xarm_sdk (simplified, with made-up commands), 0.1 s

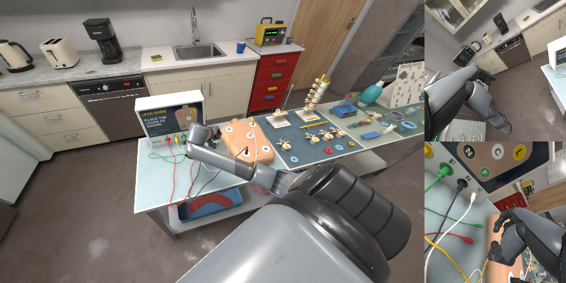R 518 -359 99, -19 -33 -92, 74 -66 8, 9, tips 17 28 108, 26 64 109, 6 44 75, -13 40 67. L 521 294 598, 0 0 -100, -100 0 0, 96, tips 17 13 122, 29 -106 123, 6 -107 125, -18 -107 121. Base. Head -36 47. Camera 114 -47 662, 55 -40 -74, -59 -81 0
right.set_servo_cartesian([517.7, -358.7, 98.9, 175.1, 21.8, 46.4])
right.set_gripper_position(83)
right.move_thumb(17.2, 28.2, 107.7)
right.move_index(25.5, 64.1, 108.6)
right.move_middle(5.6, 43.8, 75.2)
right.move_ring(-13.1, 40.5, 66.8)
left.set_servo_cartesian([520.9, 294.5, 598.3, -180.0, 0.0, -90.0])
left.set_gripper_position(850)
left.move_thumb(16.9, 12.7, 121.9)
left.move_index(29.1, -106.0, 123.5)
left.move_middle(5.6, -106.9, 124.6)
left.move_ring(-18.0, -107.0, 121.0)
base.move(0.0, 0.0, 0.0)
head.move(-35.8, 47.4)

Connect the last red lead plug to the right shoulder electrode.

right.set_servo_cartesian([520.5, -357.0, 73.8, 173.2, 30.7, 46.1])
right.move_thumb(17.1, 28.2, 107.6)
right.move_index(25.2, 64.1, 108.6)
right.move_middle(5.6, 43.8, 75.3)
right.move_ring(-13.2, 40.6, 67.3)
left.set_servo_cartesian([521.1, 294.8, 598.1, -180.0, 0.0, -90.0])
